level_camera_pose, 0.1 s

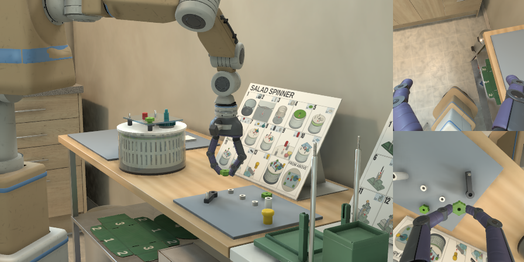R 76 417 1474, 0 100 1, -87 0 49, 20, tips 0 -17 146, 0 19 146. L -639 249 2000, -16 89 43, 94 0 35, 126, tips 0 95 133, 0 -94 134. Base. Camera 500, 0 21 98, 100 1 0
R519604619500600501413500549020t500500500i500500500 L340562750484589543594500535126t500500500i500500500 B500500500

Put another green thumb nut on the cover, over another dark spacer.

R514600629500600501401500511005t500511496i500484494 Li500499499
